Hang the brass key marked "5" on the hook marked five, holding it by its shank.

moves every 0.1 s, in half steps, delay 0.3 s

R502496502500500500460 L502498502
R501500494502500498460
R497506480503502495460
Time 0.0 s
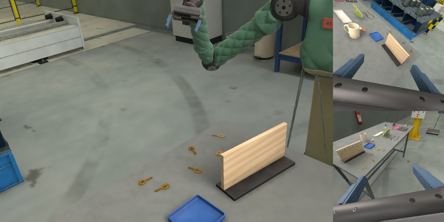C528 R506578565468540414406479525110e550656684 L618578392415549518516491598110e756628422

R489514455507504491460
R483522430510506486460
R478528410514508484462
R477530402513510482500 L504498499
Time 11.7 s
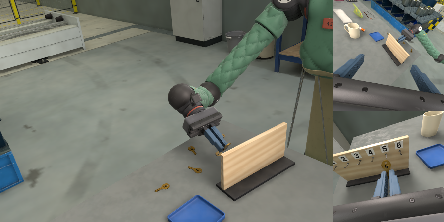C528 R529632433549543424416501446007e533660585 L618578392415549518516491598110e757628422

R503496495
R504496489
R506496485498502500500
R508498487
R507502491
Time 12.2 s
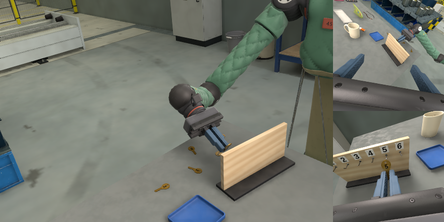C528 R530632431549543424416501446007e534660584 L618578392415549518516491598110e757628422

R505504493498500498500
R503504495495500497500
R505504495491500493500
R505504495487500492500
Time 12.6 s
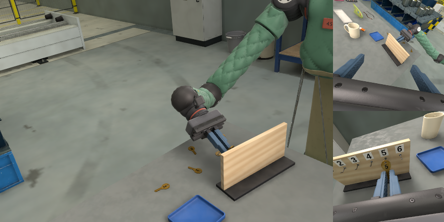C528 R531633428549542423416500446007e535661582 L618578392415549518516491598110e757628422

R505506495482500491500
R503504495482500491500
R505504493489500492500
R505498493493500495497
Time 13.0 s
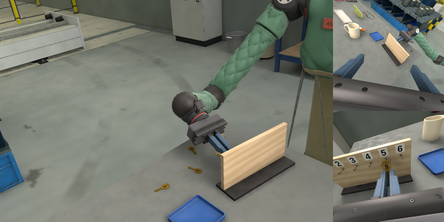C528 R532634427551533420416500446007e539665582 L618578392415549518516491598110e757628422

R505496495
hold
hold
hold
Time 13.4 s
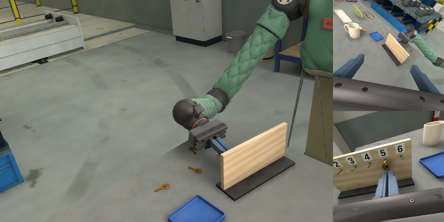C528 R533635425552526419416501446000e543668581 L618578392415549518516491598110e757628422

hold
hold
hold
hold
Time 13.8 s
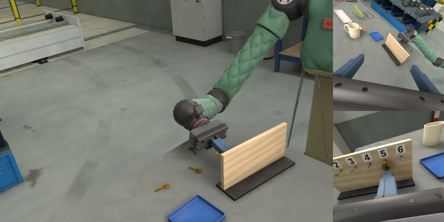C528 R533635425552526419416500446000e543668581 L618578392415549518516491598110e757628422

hold
hold
hold
R497496509500500500530
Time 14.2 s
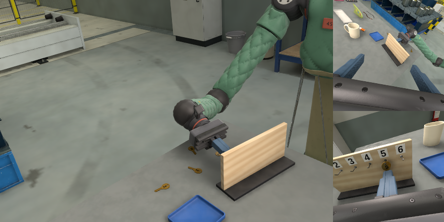C528 R533635425552526419416501446000e543668581 L618578392415549518516491598110e757628422

R492492515
R482488531
R476482544502500502500
R474470556509500505500
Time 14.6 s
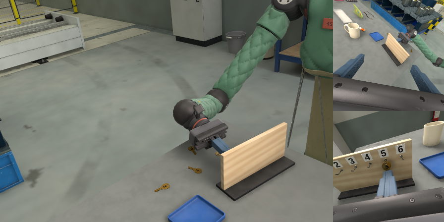C528 R533635426552526419416501446008e542668582 L618578392415549518516491598110e757628422

R473456563514500510500
R474448569518500511500
R476448568520500511500e452454530
R477448564518500511500
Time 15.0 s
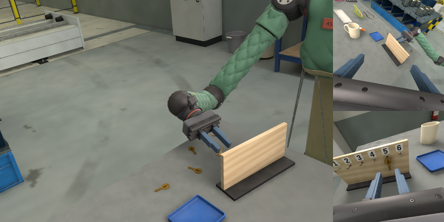C528 R527629436551532420416500446030e535664590 L618578392415549518516491598110e757628422

R480458556516498512500
R486470541511498508500
R490478528509500505500
R496490513
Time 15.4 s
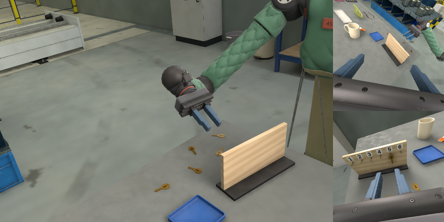C528 R523620449548546425416500446030e526655597 L618578392415549518516491598110e757628422

hold
hold
hold
hold
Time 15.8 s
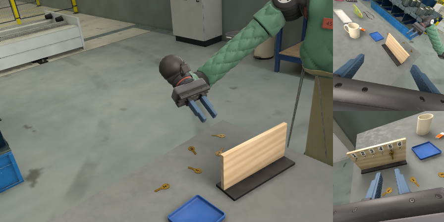C528 R521618452547550427416500446030e523651599 L618578392415549518516491598110e757628422

hold
hold
hold
hold
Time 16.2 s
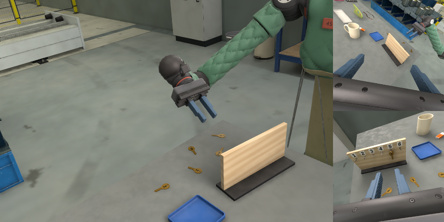C528 R521618452547550427416500446030e523651599 L618578392415549518516491598110e757628422

hold
hold
hold
hold
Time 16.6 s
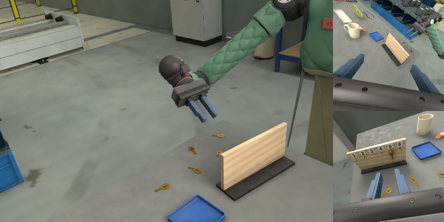C528 R521618452547550427416500446030e523651599 L618578392415549518516491598110e757628422

done
